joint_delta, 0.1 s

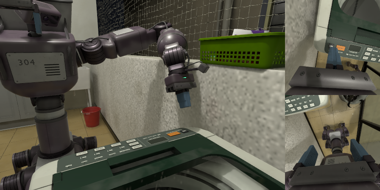R joints 126 51 -63 117 -60 98 -82, 458 -12 1220, 0 0 -100, 0 -100 0, 94. L joints 73 106 -68 117 81 -48 42, 605 455 982, 44 -1 -90, 4 -100 4, 0. Torso joints 169. Camera 1030 90 1163, -87 42 -26, 43 90 0

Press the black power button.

R500500501501501500502500 L515466448485443531522501
